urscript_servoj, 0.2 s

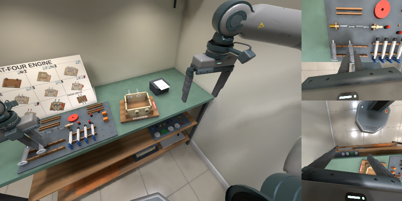R joints 119 60 -95 128 -66 97 -111, 430 -294 273, 0 0 -100, 0 100 0, 128. L joints 87 73 -93 119 87 -86 -113, 486 422 67, 0 0 -100, 37 -93 0, 16. Torso joints 647. Base. Head -13 43. Camera 134 -18 577, 71 -17 -68, -23 -97 0
servoj([2.0833, 1.0513, -1.6543, 2.2415, -1.1462, 1.6946, -1.9353]) # right
rq_move(0) # right
servoj([1.5246, 1.2755, -1.6145, 2.0716, 1.5173, -1.4961, -1.9650]) # left
rq_move(224) # left
set_torso([0.647])
set_base([0.000, 0.000, 0.0000])
set_head([-0.2301, 0.7510])

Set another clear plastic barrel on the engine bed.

servoj([2.0844, 1.0514, -1.6534, 2.2405, -1.1447, 1.6955, -1.9359]) # right
servoj([1.5563, 1.1145, -1.6004, 2.0756, 1.5450, -1.5381, -1.4439]) # left
rq_move(255) # left
set_base([0.000, 0.000, 0.0003])
